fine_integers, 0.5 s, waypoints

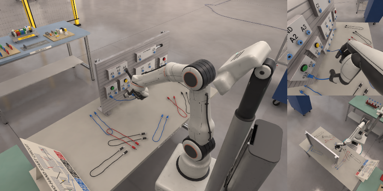R 611 -239 222, 62 6 -78, -22 -94 -25, 36, tips 21 27 164, 21 107 165, 9 62 106, -14 57 94, -31 55 85. Base. Camera -31 654 1093, 40 -67 -63, -85 -52 1
61117,-23858,22170,-27829,4392,-9561,3600,2146,2701,16426,2131,10665,16546,922,6196,10569,-1413,5689,9375,-3060,5503,8494,0,0,0

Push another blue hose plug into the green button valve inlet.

59019,-28877,26370,-29430,3910,-9986,3499,2068,2594,16352,2137,10511,16490,921,6144,10568,-1419,5732,9432,-3026,5499,8506,-1,-4,1
